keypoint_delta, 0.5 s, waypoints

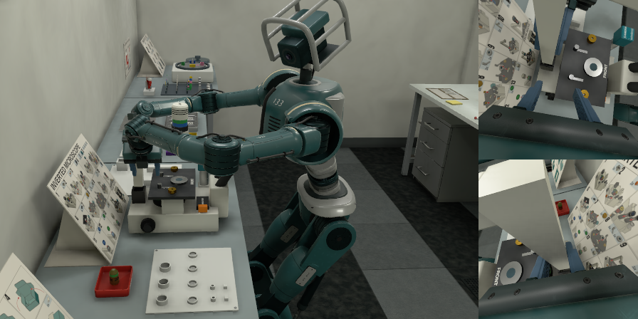R -317 632 1435, 5 62 -79, -100 -2 -7, 30. L -274 622 1352, -3 86 51, 100 -1 8, 60. Base. Camera 847, 1 39 92, 100 -3 0

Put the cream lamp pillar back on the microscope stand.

R499517501490499500513500501 L501499501 B500500500
